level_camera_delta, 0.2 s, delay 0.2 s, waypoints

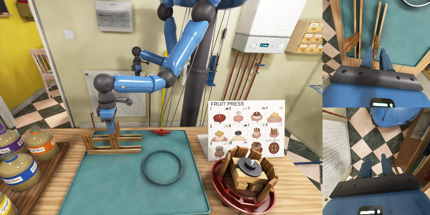R -181 481 1226, 0 100 0, 41 0 -91, 30. L -205 457 533, 0 100 0, 9 0 -100, 24. Base. Camera 617, 2 53 85, 100 -5 0

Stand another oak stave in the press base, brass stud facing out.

L500504500 B500500500
